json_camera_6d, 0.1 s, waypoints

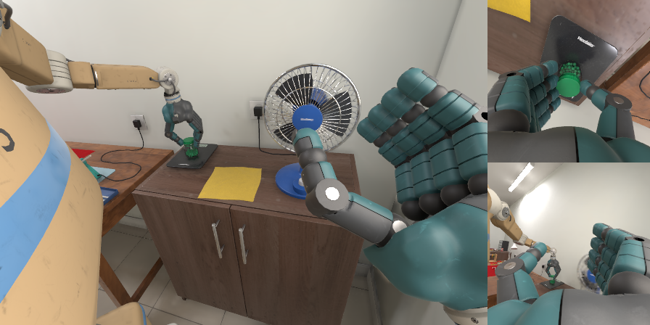R 128 -37 256, -41 -84 37, 91 -35 21, 90, tips 0 -60 180, 43 56 183, 14 56 183, -14 56 183, -43 56 183. L -241 -103 970, 15 76 63, -97 24 -7, 39, tips 0 34 179, 43 -31 183, 14 -31 183, -14 -31 183, -43 -31 183. Camera 495, -9 -85 -52
{"right": {"position": [0.128, -0.037, 0.256], "rotation": [0.045, -0.420, -0.906, 0.912, -0.353, 0.209], "gripper": 0.090, "thumb": [0.000, -0.060, 0.180], "index": [0.043, 0.056, 0.183], "middle": [0.014, 0.056, 0.183], "ring": [-0.014, 0.056, 0.183], "little": [-0.043, 0.056, 0.183]}, "left": {"position": [-0.241, -0.103, 0.970], "rotation": [0.205, 0.600, -0.773, -0.968, 0.242, -0.068], "gripper": 0.039, "thumb": [0.000, 0.034, 0.179], "index": [0.043, -0.031, 0.183], "middle": [0.014, -0.031, 0.183], "ring": [-0.014, -0.031, 0.183], "little": [-0.043, -0.031, 0.183]}}

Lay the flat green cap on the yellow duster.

{"right": {"position": [0.127, -0.038, 0.258], "rotation": [0.052, -0.416, -0.908, 0.916, -0.342, 0.209], "gripper": 0.090, "thumb": [0.000, -0.060, 0.180], "index": [0.043, 0.056, 0.184], "middle": [0.014, 0.056, 0.183], "ring": [-0.014, 0.056, 0.184], "little": [-0.043, 0.056, 0.184]}, "left": {"position": [-0.245, -0.120, 0.961], "rotation": [0.201, 0.596, -0.777, -0.968, 0.241, -0.065], "gripper": 0.024, "thumb": [0.000, 0.009, 0.171], "index": [0.043, -0.019, 0.181], "middle": [0.014, -0.019, 0.180], "ring": [-0.014, -0.019, 0.180], "little": [-0.043, -0.019, 0.181]}}
